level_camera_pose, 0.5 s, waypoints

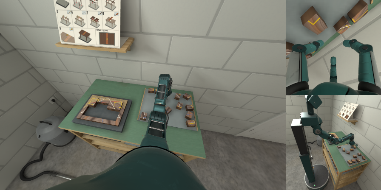R 192 608 573, 17 74 65, -17 -63 76, 61, tips 0 -39 152, 34 19 153, -34 19 152. Base. Camera 731, 0 76 66, 100 0 0
R548652393517574565483437576061t500500500i500500500m500500500 B500500500

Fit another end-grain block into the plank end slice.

R582660373527584547446473579061m499500500
